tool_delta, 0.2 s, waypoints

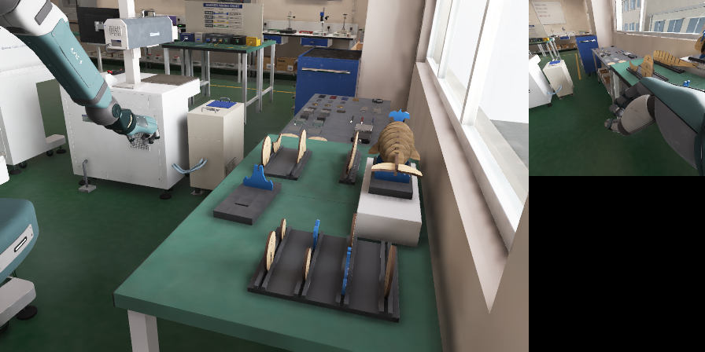R -348 390 1140, -35 72 60, 85 -2 52, 17, tips 15 31 125, 21 62 125, 4 63 125. Base. Camera 541, 1 40 92, 100 -3 0

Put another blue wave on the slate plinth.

R500500500500500500501t500500500i500501500m500500500 B500500479
